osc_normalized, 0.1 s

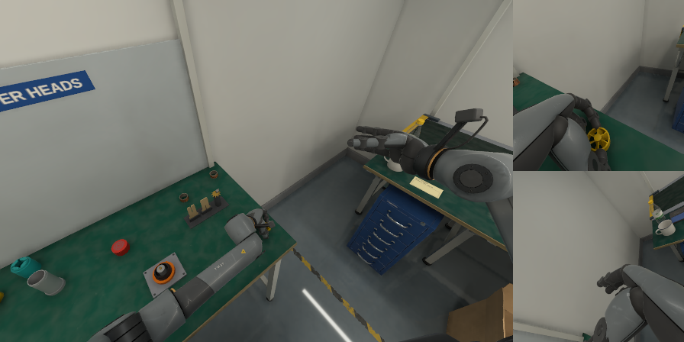R 485 -316 439, 63 76 -20, 68 -65 -34, 96, tips 17 -13 122, 29 106 123, 6 107 125, -18 107 121. L 540 -125 -2, -9 -42 -90, -99 9 6, 17, tips 18 -23 107, 26 -68 109, 6 -44 70, -13 -40 62. Base. Head -10 45. Camera 130 -14 726, 70 -12 -70, -17 -99 0

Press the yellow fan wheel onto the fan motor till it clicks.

[0.000, 0.000, 0.000, 0.000, 0.000, 0.000, -1.00, 0.000, 0.000, 0.000, 0.000, 0.000, 0.000, 0.000, 0.000, 0.000, 0.000, 0.000, 0.000, -0.001, 0.003, 0.010, 0.000, 0.000, 0.000, 0.97, -0.001, -0.007, -0.003, -0.003, 0.010, -0.002, 0.000, 0.000, -0.006, 0.000, 0.000, 0.000, 0.000, 0.000, 0.000, 0.000, 0.000]
